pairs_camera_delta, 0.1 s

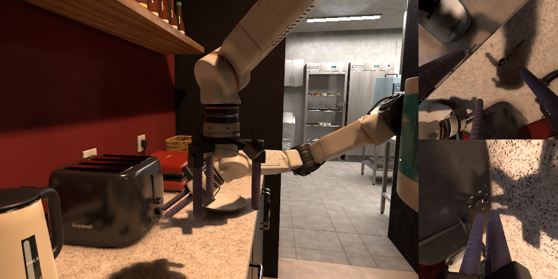R -122 215 900, -80 61 3, 45 55 71, 15. L 23 122 588, 0 99 14, -66 10 -75, 116. Camera 382, 0 -99 -14

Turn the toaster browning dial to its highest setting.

R: position x=-14 y=+2 z=+3 rotation rx=-0.1 ry=+0.0 rz=+0.1 | L: position x=+0 y=+0 z=+0
